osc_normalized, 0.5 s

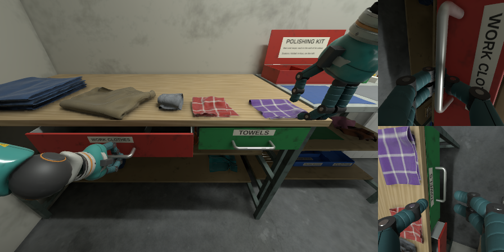R 499 -273 918, 36 2 -93, -93 -5 -37, 40, tips 0 -29 145, 12 28 146, -12 28 147. L 529 244 718, 79 0 -61, 61 -1 79, 0, tips 0 3 143, 12 0 144, -12 0 144. Base. Head 0 33. Camera 198 0 1054, 84 0 -55, 0 -100 0

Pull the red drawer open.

[0.000, 0.000, 0.000, 0.000, 0.000, 0.000, 0.36, 0.000, 0.000, 0.000, 0.000, 0.000, 0.000, 0.000, 0.000, 0.000, -0.276, -0.006, 0.000, 0.000, 0.000, 0.000, 1.00, 0.000, 0.000, 0.000, 0.000, 0.000, 0.000, 0.000, 0.000, 0.000, 0.000, 0.000, 0.000, 0.000, 0.000]
